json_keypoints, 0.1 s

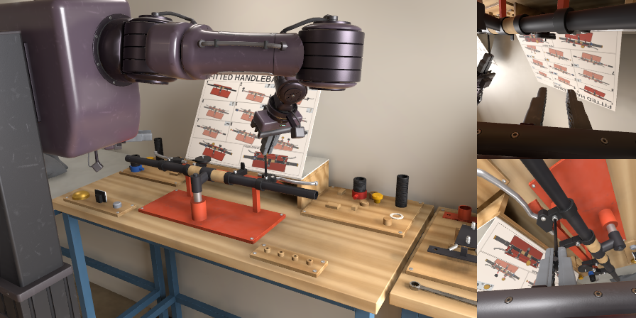R 456 -225 201, 25 47 -85, -88 48 1, 5. L 407 144 208, 74 -67 -9, 67 74 0, 26. Base. Camera -479 -784 545, 78 54 -32, 55 -83 -5
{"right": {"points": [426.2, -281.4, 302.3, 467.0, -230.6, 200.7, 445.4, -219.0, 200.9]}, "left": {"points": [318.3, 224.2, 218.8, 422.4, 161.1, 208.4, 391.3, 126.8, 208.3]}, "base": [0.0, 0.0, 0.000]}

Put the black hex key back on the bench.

{"right": {"points": [426.0, -281.3, 309.3, 465.5, -229.5, 208.0, 447.6, -219.8, 208.0]}, "left": {"points": [318.0, 224.3, 218.8, 422.2, 161.2, 208.6, 391.1, 126.9, 208.5]}, "base": [0.1, -0.1, 0.000]}
